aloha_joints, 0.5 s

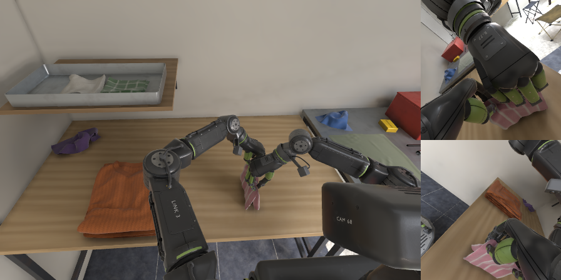R joints 78 26 -72 95 95 -69 -25, 449 20 134, -1 1 -100, 0 100 1, 0, tips 15 46 121, 22 60 125, 4 59 124, -12 56 122, -27 57 109. L joints 96 23 -99 69 127 -59 -53, 547 21 133, 0 -1 -100, -1 100 -1, 0, tips 17 -47 121, 21 -61 126, 4 -60 125, -13 -55 122, -27 -57 110. Torso joints 365. Base. Camera -46 230 777, 76 -6 -65, -6 -100 1
[1.674, 0.395, -1.734, 1.207, 2.210, -1.037, -0.924, 0.00, 0.017, -0.047, 0.121, 0.021, -0.061, 0.126, 0.004, -0.060, 0.125, -0.013, -0.055, 0.122, -0.027, -0.057, 0.110, 1.357, 0.450, -1.259, 1.657, 1.661, -1.201, -0.428, 0.00, 0.015, 0.046, 0.121, 0.022, 0.060, 0.125, 0.004, 0.059, 0.124, -0.012, 0.056, 0.122, -0.027, 0.057, 0.109, 0.365, 0.000, 0.000, 0.000]

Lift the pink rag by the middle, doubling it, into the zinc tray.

[1.680, 0.396, -1.750, 1.213, 2.222, -1.026, -0.927, 0.00, 0.019, -0.066, 0.112, 0.020, -0.044, 0.118, 0.005, -0.053, 0.122, -0.013, -0.056, 0.122, -0.027, -0.057, 0.110, 1.361, 0.452, -1.268, 1.660, 1.664, -1.193, -0.426, 0.00, 0.019, 0.067, 0.110, 0.020, 0.042, 0.118, 0.005, 0.053, 0.121, -0.012, 0.055, 0.122, -0.027, 0.058, 0.109, 0.412, 0.000, 0.000, 0.000]
